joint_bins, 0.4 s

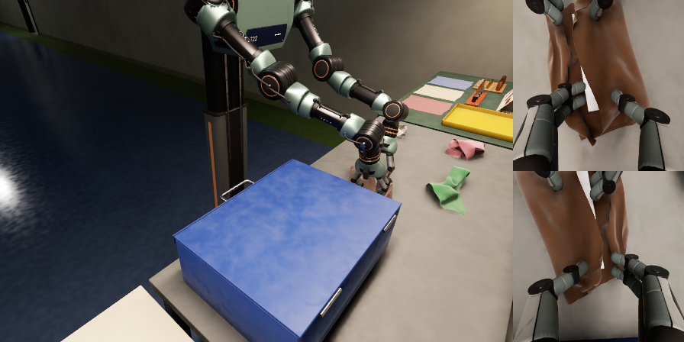R joints 46 -11 28 11 -68 -4, 632 -53 866, 8 31 -95, 98 12 13, 32, tips 0 -24 145, 12 26 147, -12 26 147. L joints 38 -9 41 14 -77 5, 595 61 859, 1 -36 -93, -100 -3 0, 36, tips 0 27 145, 12 -26 146, -12 -26 147. Torso joints 849. Base. Camera 880 -918 1458, -56 64 -54, 75 66 0

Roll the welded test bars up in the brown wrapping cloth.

127 128 130 128 127 128 85 128 124 129 128 128 128 128 128 128 128 128 128 128 128 128 73 128 128 128 128 128 128 128 128 128 128 128 128 128
